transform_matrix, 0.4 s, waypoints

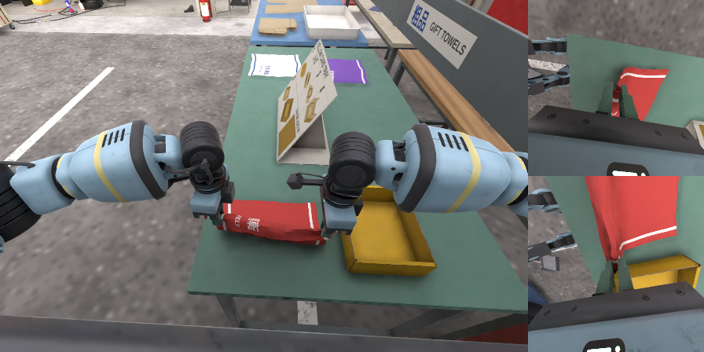R 414 -122 921, -3 0 -100, 100 -2 -3, 9. L 437 126 915, -3 0 -100, 100 -8 -3, 12. Base. Camera 144 4 1395, 66 3 -75, 5 -100 0
right matrix: 0.018 1.000 -0.025 0.414 1.000 -0.018 0.002 -0.122 0.001 -0.025 -1.000 0.921; gripper: 0.009
left matrix: 0.076 0.997 -0.033 0.437 0.997 -0.076 0.004 0.126 0.001 -0.033 -0.999 0.915; gripper: 0.012
base: 0.000 0.000 0.000

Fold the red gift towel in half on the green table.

right matrix: 0.018 0.997 -0.076 0.450 1.000 -0.018 0.000 -0.119 -0.001 -0.076 -0.997 0.913; gripper: 0.005
left matrix: 0.061 0.995 -0.084 0.459 0.998 -0.061 0.001 0.129 -0.005 -0.084 -0.996 0.900; gripper: 0.006
